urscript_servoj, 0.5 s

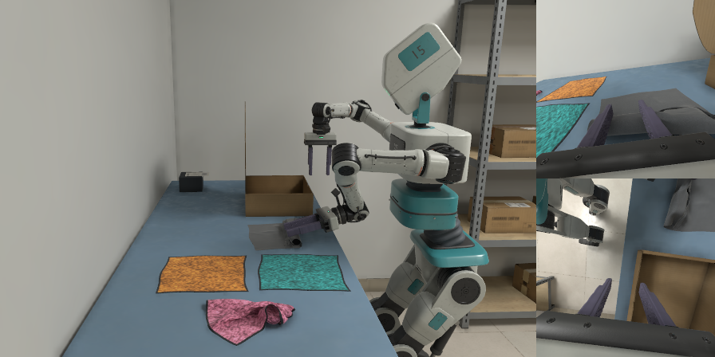R joints 125 60 -109 115 -70 94 -40, 388 -275 167, 0 0 -100, 100 4 0, 61. L joints 96 1 -139 115 -161 103 145, 525 79 40, 96 13 -25, 13 -99 0, 57. Torso joints 304. Base. Camera 587 1659 611, 1 -97 -24, -100 -1 0
servoj([2.1807, 1.0505, -1.9037, 2.0120, -1.2206, 1.6350, -0.6909]) # right
rq_move(133) # right
servoj([1.6699, 0.0180, -2.4181, 2.0016, -2.8180, 1.7967, 2.5323]) # left
rq_move(141) # left
set_torso([0.304])
set_base([0.000, 0.000, 0.0000])

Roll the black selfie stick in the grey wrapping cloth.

servoj([2.1798, 1.0483, -1.9039, 2.0084, -1.2202, 1.6352, -0.6926]) # right
servoj([1.6749, 0.0423, -2.4291, 1.9320, -2.8344, 1.7028, 2.5076]) # left
